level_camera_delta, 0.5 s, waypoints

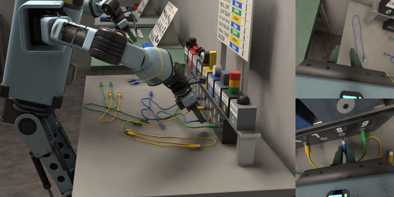R 199 598 1462, 54 84 4, 10 -2 -100, 13. L -71 454 2203, 56 83 6, 10 0 -99, 33. Base. Camera 649, 0 33 94, 100 0 0

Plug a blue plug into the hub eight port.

R502500502500499500487 L501500500500501500500 B500500500
